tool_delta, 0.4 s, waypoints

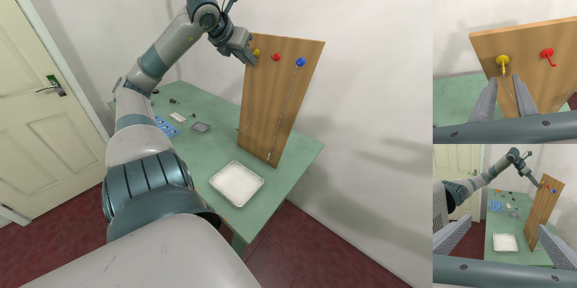R 313 106 9, -56 27 79, 81 -3 59, 128. L 120 163 648, 58 58 57, 70 0 -71, 30. Camera 645, 0 67 75, 100 0 0

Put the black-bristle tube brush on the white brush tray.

R500500500500500500500 L503500518500501500500
